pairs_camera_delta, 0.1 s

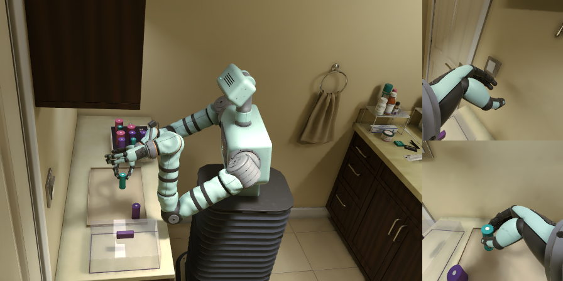R -346 140 1577, -12 96 -25, -99 -14 -5, 19, tips 12 22 105, 18 54 106, 4 53 106. L -330 47 1340, -96 5 29, 24 -40 88, 31, tips 13 -17 104, 18 -61 105, 4 -61 105. Base. Camera 2013, 14 -83 -53

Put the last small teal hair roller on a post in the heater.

R: position x=+4 y=-41 z=+28 rotation rx=-0.4 ry=+3.0 rz=+1.8 grip=-14 thumb thumb_x=+1 thumb_y=+8 thumb_z=-2 index index_x=+0 index_y=-6 index_z=-1 middle middle_x=+0 middle_y=-3 middle_z=-1 | L: position x=+0 y=-1 z=+0 rotation rx=-0.1 ry=+0.0 rz=+0.0 grip=-1 thumb thumb_x=+0 thumb_y=+0 thumb_z=+0 index index_x=+0 index_y=+0 index_z=+0 middle middle_x=+0 middle_y=+0 middle_z=+0 | base forward=+0 left=+0 turn_left=+0.0
